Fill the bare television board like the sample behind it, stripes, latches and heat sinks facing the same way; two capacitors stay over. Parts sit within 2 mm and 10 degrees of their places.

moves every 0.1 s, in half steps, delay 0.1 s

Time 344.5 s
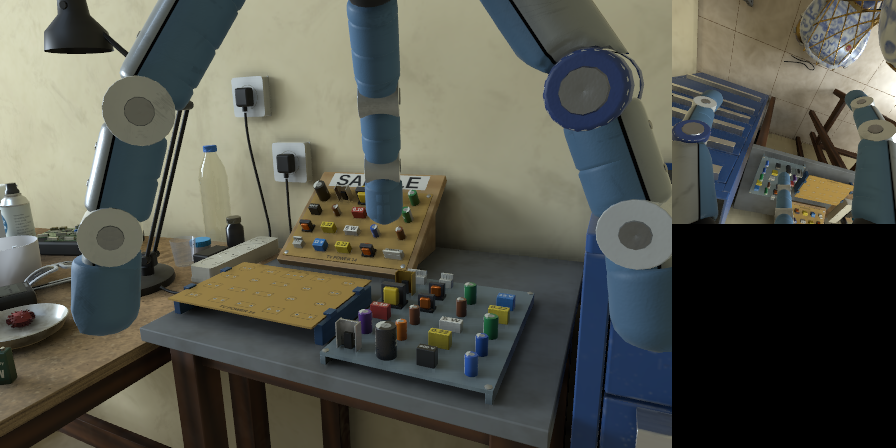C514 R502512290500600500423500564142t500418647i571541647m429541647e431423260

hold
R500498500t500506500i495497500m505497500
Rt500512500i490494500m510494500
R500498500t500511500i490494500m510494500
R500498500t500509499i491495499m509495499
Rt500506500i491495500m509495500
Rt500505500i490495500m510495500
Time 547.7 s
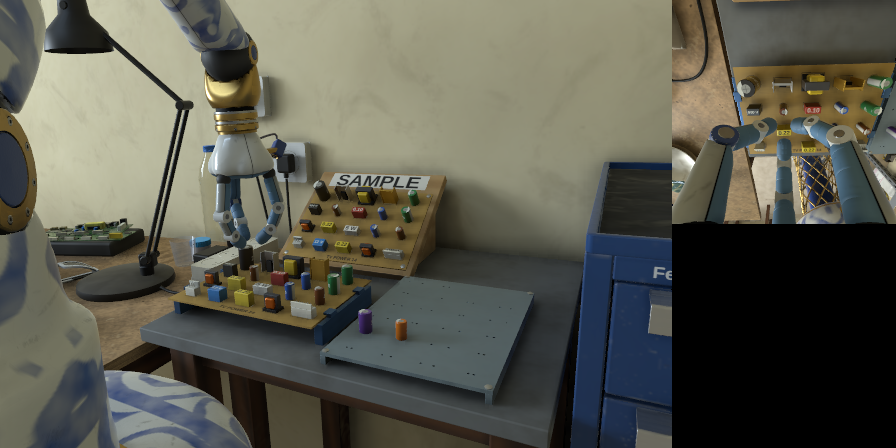C514 R466544427501600501548500412019t500482646i515509646m484509646e449445356

R478430459
R484446472
R493468486
R497484495
R500494500
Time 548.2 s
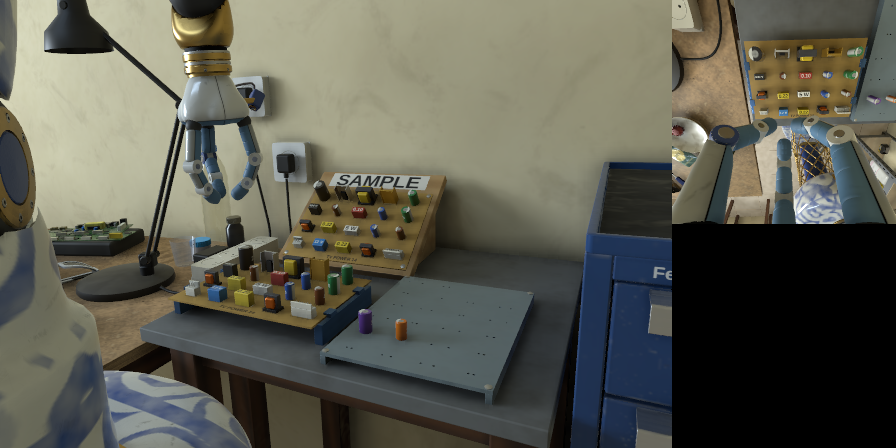C514 R462528418502600501548500412019t500482646i515509646m484509646e447435343

hold
hold
hold
hold
hold
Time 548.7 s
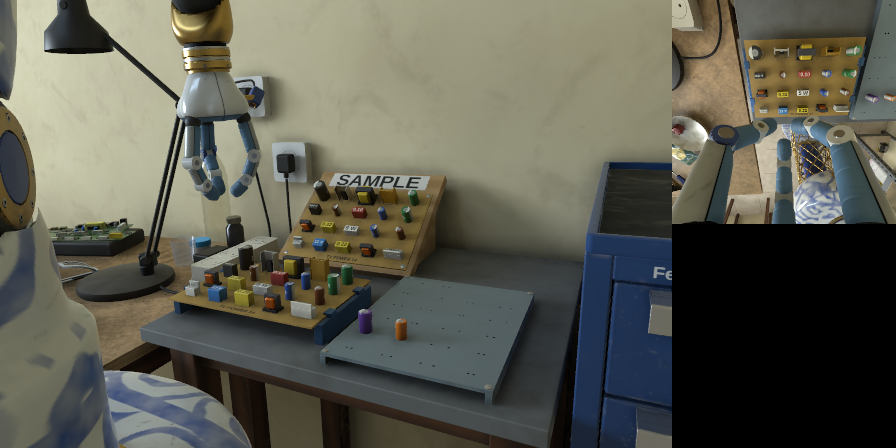C514 R462527418502600500548499412019t500482646i515509646m484509646e447435343

hold
hold
hold
hold
hold
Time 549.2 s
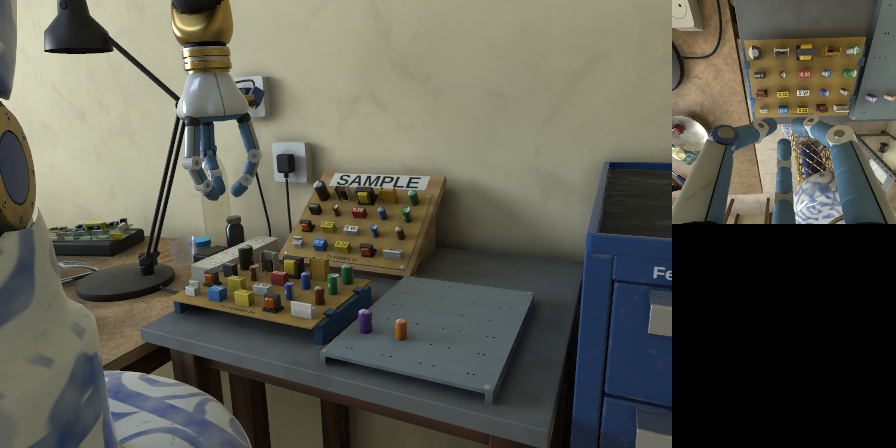C514 R462527418502600500548499412019t500482646i515509646m484509646e447435343

done
